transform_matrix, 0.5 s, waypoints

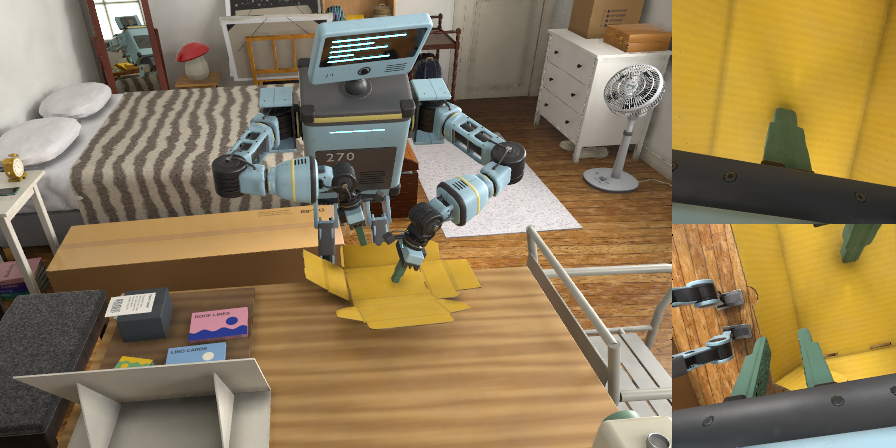R 399 -12 898, -1 25 -97, 100 4 0, 29. L 496 75 817, 1 -36 -93, -100 0 0, 0. Base. Camera 1683 -152 1767, -84 4 -54, 7 100 -3
right matrix: -0.034 0.999 -0.010 0.399 0.968 0.035 0.248 -0.012 0.248 -0.001 -0.969 0.898; gripper: 0.029
left matrix: 0.003 -1.000 0.006 0.496 -0.934 -0.005 -0.358 0.075 0.358 -0.004 -0.934 0.817; gripper: 0.000
base: 0.000 0.000 0.000

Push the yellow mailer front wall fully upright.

right matrix: -0.034 0.999 -0.011 0.399 0.968 0.035 0.247 -0.011 0.248 -0.002 -0.969 0.856; gripper: 0.085
left matrix: 0.005 -1.000 -0.006 0.493 -0.935 -0.003 -0.355 0.074 0.355 0.008 -0.935 0.807
